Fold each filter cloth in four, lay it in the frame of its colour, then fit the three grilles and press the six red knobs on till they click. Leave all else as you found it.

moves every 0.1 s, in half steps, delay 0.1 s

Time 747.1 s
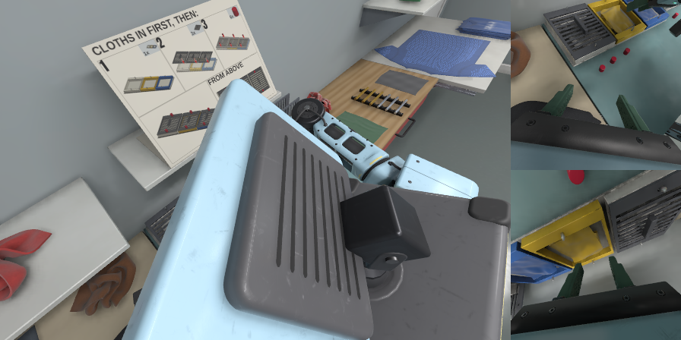C549 R450672368448571547422483439048e531609393 L431667286498574567600500502079e433623172

R563492560500518526500e576508535
R564492561500518526500
R564490561500518526503
R563492560499520524500
R562492558499520524500
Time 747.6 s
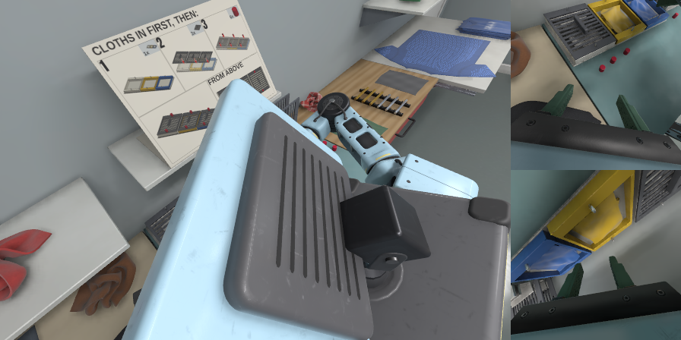C549 R470669386440555558420460455051e559614404 L431667286498574567600500502079e433623172

R558494556500518526500
R553494552501518528500
R547496546501520528500e556514503
R541496543500520526500
R538496542500520526500
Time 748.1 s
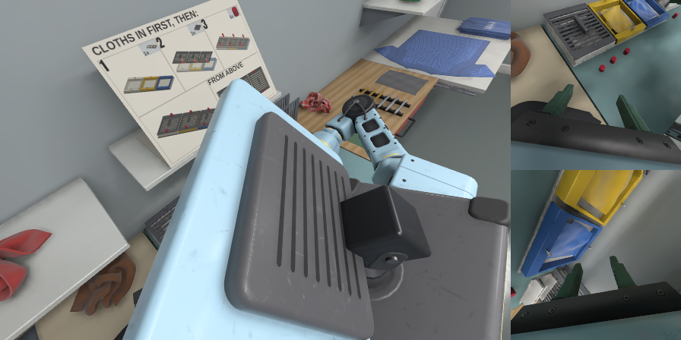C549 R484668399439542567425442468051e575618406 L431667286498574567600500502079e433623172

R540498541500520526503
R539500539501520528500
R539498539501520528500
R539498539501520528500
R540498538500520526500
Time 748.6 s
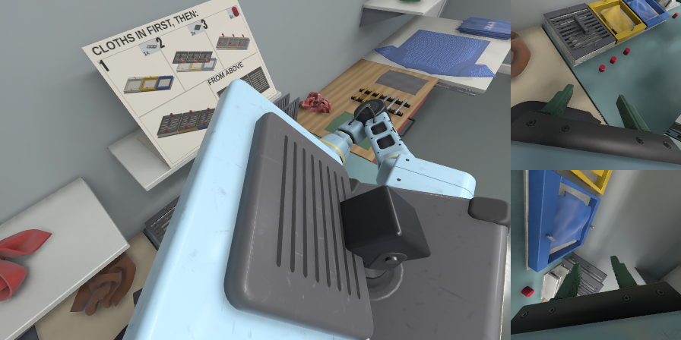C549 R494667410444527578437424481054e586623405 L431667286498574567600500502079e433623172

R540500538498520527500e526504496
R542498540499520529500e523502495
R540498541501518528500
R538502542500518526503
R539504547499518524500
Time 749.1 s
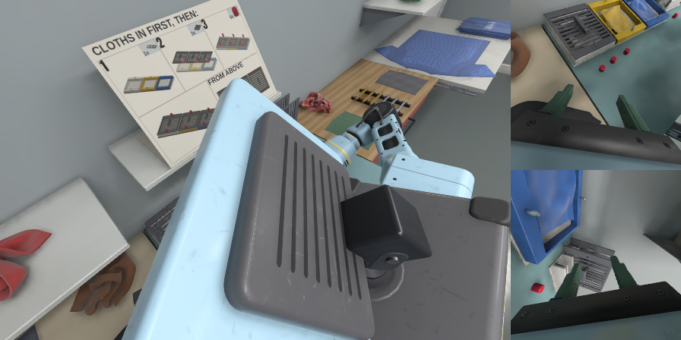C549 R505667421453514587457410491054e593625403 L431667286498574567600500502079e433623172

R539506551500518523500
R538508554500518523500
R537510555500518523500
R536510558499516522500
R538510557498516523503e506498499
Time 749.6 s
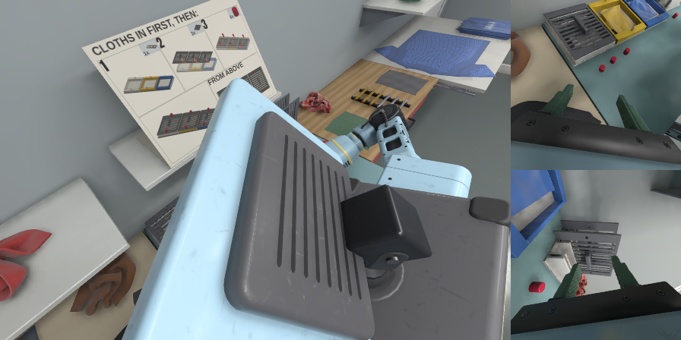C549 R516669435467505594478402497057e598627402 L431667286498574567600500502079e433623172

R536510553499516522500
R531508549500514519500
R526508538500512514500
R519506526500508512500
R508504514500504507500
